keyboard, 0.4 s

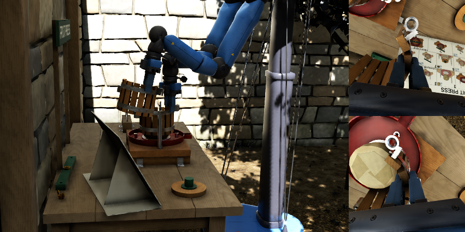R -12 413 2023, 1 100 0, 80 -1 -59, 15. L -106 291 1837, -19 98 -8, 39 0 -92, 15. Base. Camera 642, 0 21 98, 100 -2 0

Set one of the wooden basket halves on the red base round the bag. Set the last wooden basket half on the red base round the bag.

R> a1 f32 w7 x15 L> x15
